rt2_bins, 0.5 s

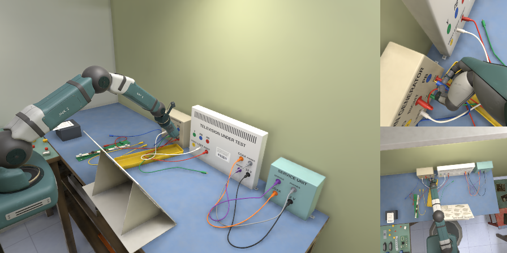R 793 133 101, 53 64 -57, 14 -72 -68, 0, tips 19 35 107, 19 54 108, 7 45 62. Base. Camera 16 -795 720, 63 65 -43, 73 -68 5

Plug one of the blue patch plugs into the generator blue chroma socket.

0 132 127 124 119 148 139 255 128 128 128 128 128 128 128 128 128 128 128 128
